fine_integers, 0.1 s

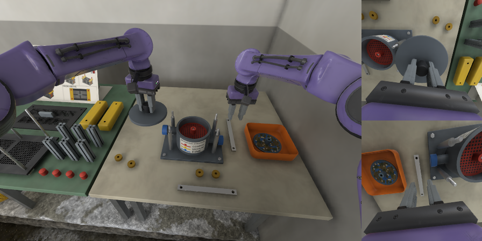R 618 -208 140, -1 0 -100, 2 100 0, 29. L 593 127 198, 0 0 -100, 25 97 0, 29. Base. Camera 134 1 556, 74 1 -68, 1 -100 0
61829,-20836,13958,-329,-31348,-43,2949,59303,12714,19804,-3973,-31161,-3,2894,0,0,0

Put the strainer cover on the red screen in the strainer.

62065,-22119,7409,-1186,-31341,71,2949,59108,5441,21607,-3981,-31172,16,0,0,0,-1
